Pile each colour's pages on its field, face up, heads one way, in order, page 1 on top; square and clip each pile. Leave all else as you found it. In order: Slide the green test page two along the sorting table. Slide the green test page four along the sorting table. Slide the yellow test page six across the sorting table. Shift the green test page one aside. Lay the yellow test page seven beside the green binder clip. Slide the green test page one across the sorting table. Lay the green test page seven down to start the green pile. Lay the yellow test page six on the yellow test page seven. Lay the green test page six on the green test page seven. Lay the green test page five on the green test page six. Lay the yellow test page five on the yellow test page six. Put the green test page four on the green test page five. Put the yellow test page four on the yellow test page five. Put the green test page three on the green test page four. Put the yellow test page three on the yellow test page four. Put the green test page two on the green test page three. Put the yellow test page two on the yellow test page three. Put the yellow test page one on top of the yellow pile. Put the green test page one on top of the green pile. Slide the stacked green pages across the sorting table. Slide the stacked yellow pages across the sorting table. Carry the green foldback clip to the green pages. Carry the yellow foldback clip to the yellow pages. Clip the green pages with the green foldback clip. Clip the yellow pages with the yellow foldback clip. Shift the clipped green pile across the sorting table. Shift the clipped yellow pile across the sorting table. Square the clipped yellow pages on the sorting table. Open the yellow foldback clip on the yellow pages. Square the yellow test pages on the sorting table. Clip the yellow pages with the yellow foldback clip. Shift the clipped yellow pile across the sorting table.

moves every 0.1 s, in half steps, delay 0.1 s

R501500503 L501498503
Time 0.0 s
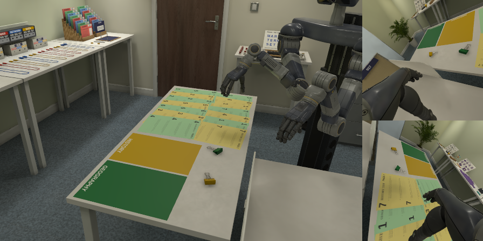C527 R572638610500600500415500447096t515488623i521606624m504606625r487607622l472604602e650626596 L610639501500600500585500553096t515512623i521394624m504394625r487393622l472396602e672647542

B498499501
B491497504
B482493509
B473490514
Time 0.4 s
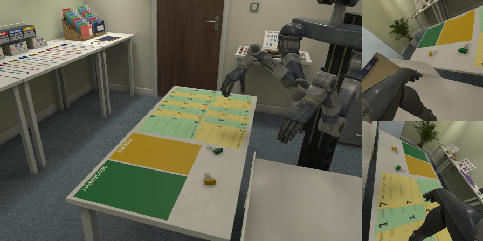C527 R574639610500600501416501446096t515488623i521606624m504606625r487607622l472604602e651627597 L612639502500600501584499554096t515512623i521394624m504394625r487393622l472396602e673647543

B465487518
B458484521
R501498503 B452481524
B447479526
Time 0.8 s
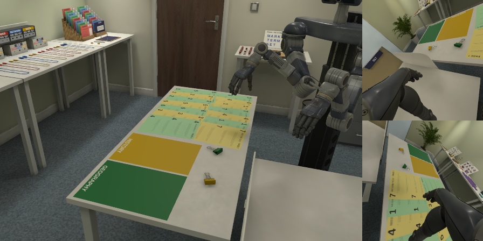C527 R586638618500600501419500441096t515488623i521606624m504606625r487607622l472604602e662627607 L631638512500600500581500559096t515512623i521394624m504394625r487393622l472396602e687647554

B443478528
B440477530
B438475532
B438475532
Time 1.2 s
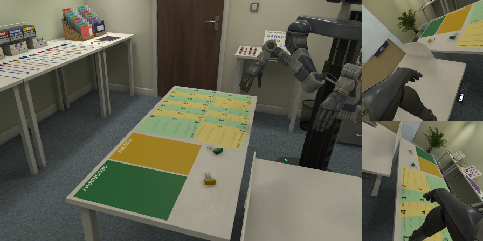C527 R603638631500600501425500434096t515488623i521606624m504606625r487607622l472604602e679626626 L657638530500600500575500566096t515512623i521394624m504394625r487393622l472396602e709647576

B439476531
B440477530
B443477529
B448479527
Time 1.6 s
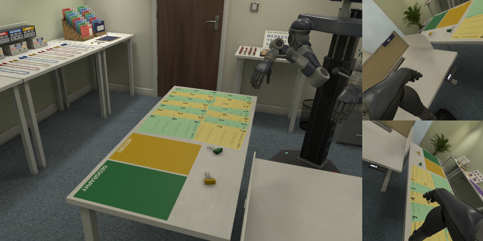C527 R620638646500600501431500427096t515488623i521606624m504606625r487607622l472604602e696626649 L683638550500600500569500573096t515512623i521394624m504394625r487393622l472396602e731647602

B453482524
B459485521
B466487517
B474490513
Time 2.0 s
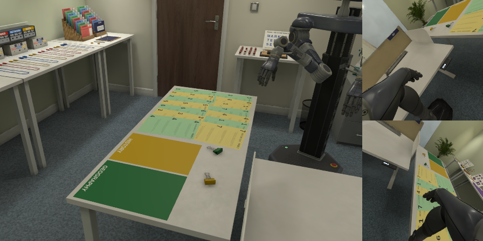C527 R631638658500600500437500422096t515488623i521606624m504606625r487607622l472604602e708626668 L702638567500600500563500578096t515512623i521394624m504394625r487393622l472396602e746647623

B483493509
B492497504
B497498502
B498495503
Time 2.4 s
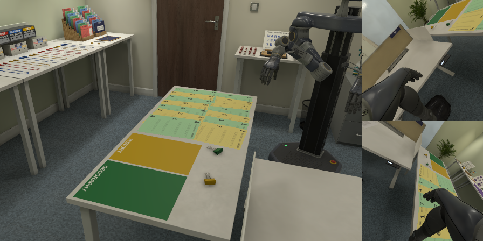C527 R634638663500600500439500421096t515488623i521606624m504606625r487607622l472604602e712626675 L707638573500600500561500579096t515512623i521394624m504394625r487393622l472396602e751647632

B496489506
B492483508
B489477511
B487472514
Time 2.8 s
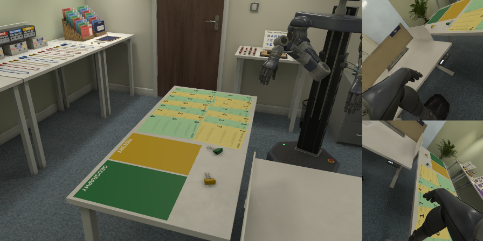C527 R633638665500600501440500420096t515488623i521606624m504606625r487607622l472604602e710626679 L707639577500600500560500580096t515512623i521394624m504394625r487393622l472396602e750647636

B486468517
B484463519
B482458521
B480454523
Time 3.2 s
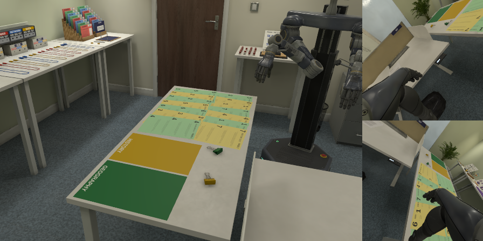C527 R628638674500600501445500417096t515488623i521606624m504606625r487607622l472604602e705626691 L707639590500600500555500583096t515512623i521394624m504394625r487393622l472396602e747647650

B478451525
B477447527
B476444529
B475441530
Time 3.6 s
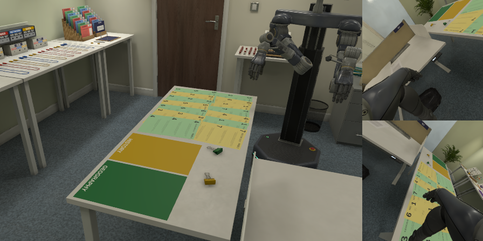C527 R620638686500600501451500413096t515488623i521606624m504606625r487607622l472604602e695626709 L705638609500600500548500587096t515512623i521394624m504394625r487393622l472396602e740647672

B474438531
B473436532
B473436533
B472435534
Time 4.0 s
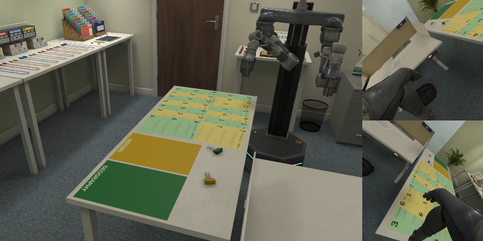C527 R608638700500600501460500408096t515488623i521606624m504606625r487607622l472604602e681626730 L700638632500600500540500592096t515512623i521394624m504394625r487393622l472396602e730647697

B472434534
B472434534
B472435533
B473435533
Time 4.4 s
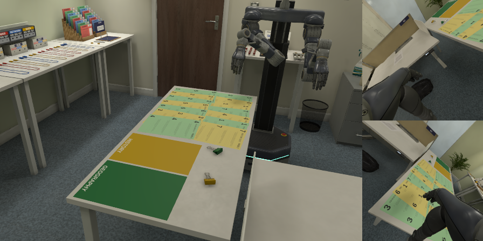C527 R595638714500600500470500405096t515488623i521606624m504606625r487607622l472604602e664626751 L694638656500600500530500596096t515512623i521394624m504394625r487393622l472396602e716647723

B474437532
B474439531
B474441530
B476444529
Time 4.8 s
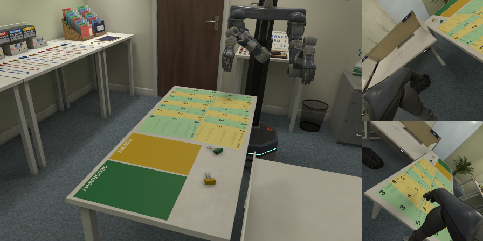C527 R580638725500600501480500402096t515488623i521606624m504606625r487607622l472604602e646626769 L685639677500600500520500598096t515512623i521394624m504394625r487393622l472396602e700647747

B478448527
B479451525
B480455523
B482459521
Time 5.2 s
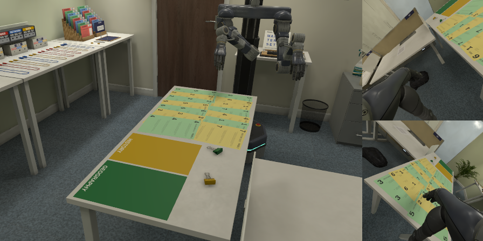C527 R568638733500600500488500401096t515488623i521606624m504606625r487607622l472604602e629626783 L676638694500600500512500599096t515512623i521394624m504394625r487393622l472396602e685647766

B484464518
B486469516
B488474513
B491479511
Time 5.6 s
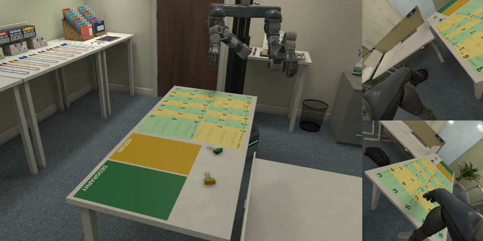C527 R559638739500600500493500400096t515488623i521606624m504606625r487607622l472604602e617626792 L669638706500600500506500600096t515512623i521394624m504394625r487393622l472396602e674647778

B493484508
B495489505
B498495503
B500497502
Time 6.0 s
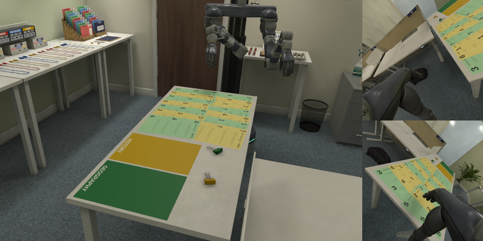C527 R555638741500600500496500400096t515488623i521606624m504606625r487607622l472604602e611626796 L666638710500600500504500600096t515512623i521394624m504394625r487393622l472396602e668647783

B499494503
B498488506
B498481509
B498475512
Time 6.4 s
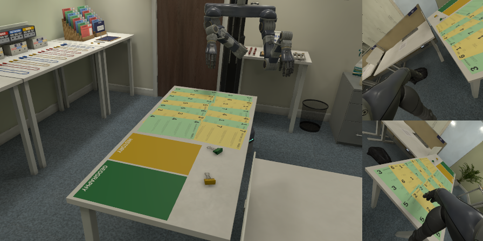C527 R554638740499600500497500400096t515488623i521606624m504606625r487607622l472604602e609626796 L665639711499600500503500600096t515512623i521394624m504394625r487393622l472396602e666647784

B497469514
B496464517
B496459520
B496455522
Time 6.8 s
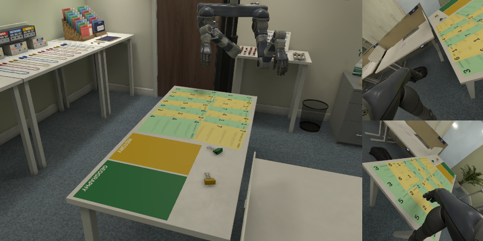C527 R544638739499600500502500400096t515488623i521606624m504606625r487607622l472604602e598626798 L657639716500600500498500600096t515512623i521394624m504394625r487393622l472396602e655647789

B495450524
B495446526
B495442527
R497500501 B495439529
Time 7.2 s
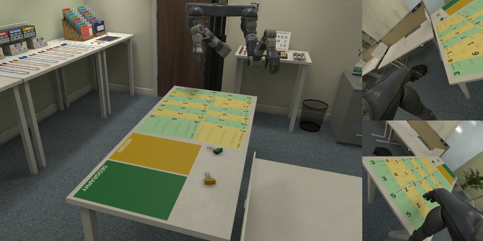C527 R530638738499600500510500400096t515488623i521606624m504606625r487607622l472604602e580626800 L644638722500600500490500600096t515512623i521394624m504394625r487393622l472396602e638647795

B494436531
B494434532
B494432532
B494430533
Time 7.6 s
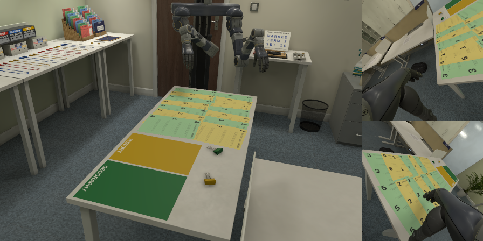C527 R512638733499600500519500402096t515488623i521606624m504606625r487607622l472604602e556626800 L627638729500600500481500598096t515512623i521394624m504394625r487393622l472396602e615647801

B494429534
B495428534
B495428534
B494429534
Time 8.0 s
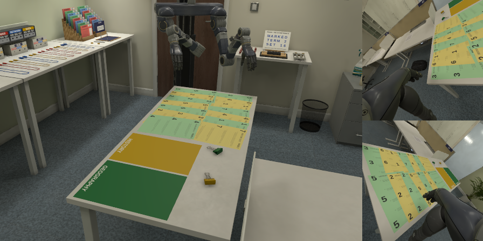C527 R493638727499600500529500404096t515488623i521606624m504606625r487607622l472604602e530626798 L608638735500600500471500596096t515512623i521394624m504394625r487393622l472396602e588647804

B494431534
B494433533
B494434531
B494436530
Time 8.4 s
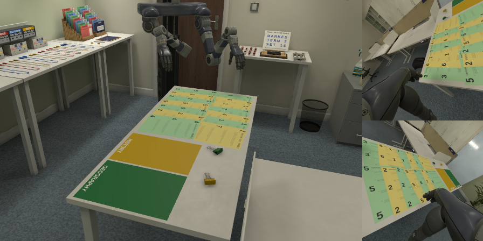C527 R476638718499600500539500408096t515488623i521606624m504606625r487607622l472604602e505626793 L589638738500600500461500592096t515512623i521394624m504394625r487393622l472396602e562647806

B495440529
B495444527
B495447525
B496451523
